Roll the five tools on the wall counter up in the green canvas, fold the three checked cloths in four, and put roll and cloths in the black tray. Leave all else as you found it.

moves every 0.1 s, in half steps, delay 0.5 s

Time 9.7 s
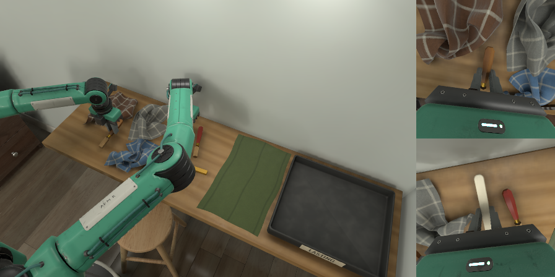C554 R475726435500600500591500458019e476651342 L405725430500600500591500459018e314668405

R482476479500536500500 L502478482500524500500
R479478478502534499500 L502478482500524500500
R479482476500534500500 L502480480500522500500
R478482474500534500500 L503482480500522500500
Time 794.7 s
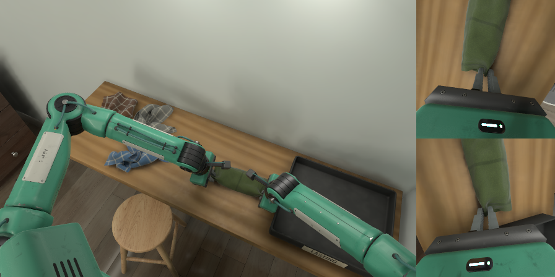C554 R546728360492593535541471587012e596640268 L503729379530593520470529409018e399654388

L499498498500500500503
hold
hold
hold
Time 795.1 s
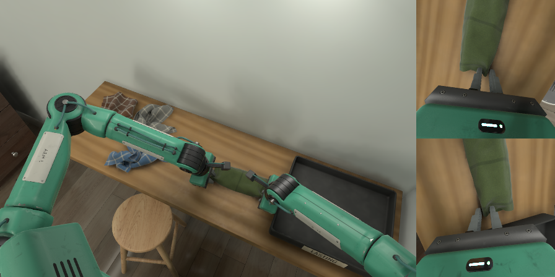C554 R546728359492593535541471587021e596640268 L503729378529594520470529409017e399654388

hold
hold
R499496496 L495494498498500501500
R501492496496498501503 L495490498496500501503
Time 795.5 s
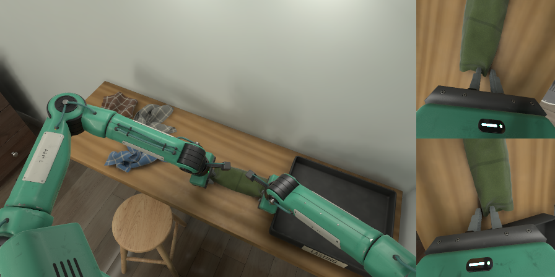C554 R546728359492593535541472587021e596640268 L503729378529594520470529409020e399654388

R501484491492498503500 L492482496492502503500
R500476489491498503500 L488476496491502503500
R500470487491498503500 L483472495491502503500
R497466484489498504500 L482470491489502504500e487484498
R495462479486496507500 L478466486487504505500
R491456475484496508500 L475464483485504505500
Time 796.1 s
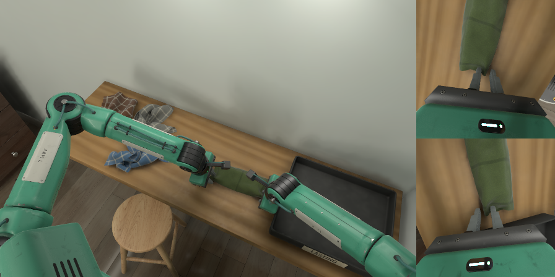C554 R546727359490594532540474588024e596639267 L503727377528594517469526408023e398653388

R489456474483496506500e497482497 L473464482485504505500
R489458474485496505500e497482497 L474466481487502507500
R490464478489496504500e497484497 L478472485491502505500
R494474483492498503500e497492499 L485482486492502503500
